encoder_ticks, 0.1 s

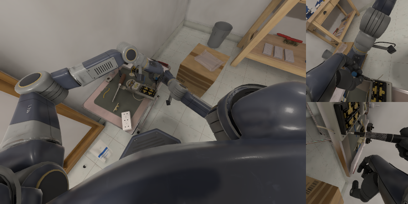R joints 93 35 -118 112 -18 -49 -9, 490 -269 522, 52 -62 -59, 77 64 0, 13, tips 18 27 106, 18 67 108, 7 44 74, -10 40 66, -21 39 59. L joints 6 79 -87 77 94 -54 -30, 438 -152 607, 5 -4 -100, 8 100 -4, 4, tips 17 -37 124, 24 -56 125, 6 -57 125, -10 -43 56, -22 -42 51. Torso joints 243. Camera 91 -20 1083, 42 -14 -90, -31 -95 0
3103,2449,701,3323,1845,1490,1950,13,18,27,106,18,67,108,7,44,74,-10,40,66,-21,39,59,2111,2943,1063,2920,3117,1431,1707,4,17,-37,124,24,-56,125,6,-57,125,-10,-43,56,-22,-42,51,243

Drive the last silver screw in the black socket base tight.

3103,2449,701,3322,1845,1491,1950,13,18,27,106,18,67,108,7,44,74,-10,41,66,-21,39,59,2050,2916,1137,2771,3249,1271,1362,0,14,-51,119,22,-48,122,6,-49,121,-11,-43,56,-21,-41,51,243
